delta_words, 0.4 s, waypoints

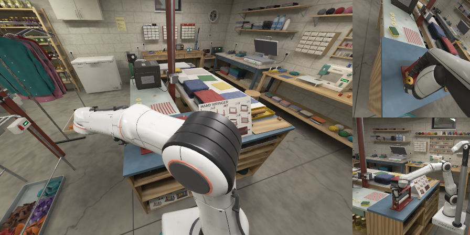R -282 520 450, 0 100 0, 30 0 95, 12, tips 22 42 176, 22 88 178, 10 64 89, -14 60 80, -31 59 73. Base. Camera 676, 0 62 79, 100 0 0

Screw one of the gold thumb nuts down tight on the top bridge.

R right 15 up 48 away 13 ccw 28 close 12t501514496i502488497m500500500r500501499l501500500 B500500500
